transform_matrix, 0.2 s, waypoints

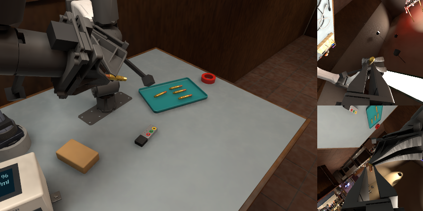R 292 113 305, 20 91 -37, -79 37 48, 19. L 288 143 294, 60 -79 14, 34 41 85, 9. Camera 584 -111 527, -46 64 -62, 79 62 5
right matrix: -0.571 -0.795 0.205 0.292 -0.197 0.375 0.906 0.113 -0.797 0.477 -0.370 0.305; gripper: 0.019
left matrix: 0.727 0.336 0.598 0.288 0.458 0.411 -0.788 0.143 -0.511 0.847 0.145 0.294; gripper: 0.009

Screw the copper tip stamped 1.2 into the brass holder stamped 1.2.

right matrix: -0.193 -0.970 0.150 0.293 -0.330 0.208 0.921 0.114 -0.924 0.128 -0.360 0.302
left gripper: 0.004
